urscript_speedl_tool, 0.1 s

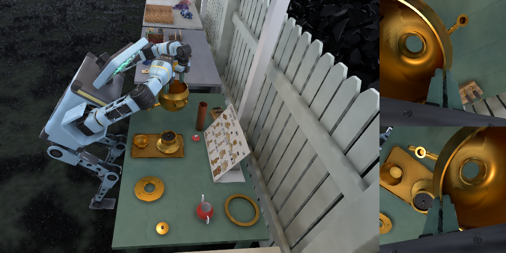R -68 830 1226, 0 100 0, 53 0 85, 3. L 23 831 1371, 0 100 -1, 54 1 84, 3. Base. Camera 1155, 6 67 74, 100 -9 0

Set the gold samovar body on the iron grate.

speedl(in_tool([0.000, 0.000, 0.000, 0.00, 0.00, 0.00]), a=5) # right
rq_move(255) # right
speedl(in_tool([0.000, 0.000, 0.000, 0.00, 0.00, 0.00]), a=5) # left
rq_move(255) # left
set_base([-0.036, -0.154, 0.01])
